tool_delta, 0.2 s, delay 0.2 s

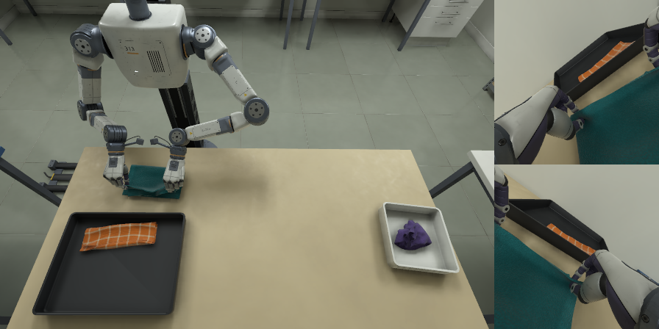R -493 949 494, 6 96 -27, -4 -27 -96, 0, tips 16 39 123, 17 54 123, 7 45 63, -10 43 56, -22 42 51. L -298 944 481, -10 96 -27, 10 28 96, 0, tips 16 -38 122, 16 -56 124, 7 -45 62, -10 -43 56, -22 -42 51. Base. Camera 992, 1 84 54, 100 -2 0

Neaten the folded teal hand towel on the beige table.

R499500507496500501500t501512496i502489495m500500500r500500499l500500500 L500500510504500500500t501487495i503514494m500500500r500500500l500500500
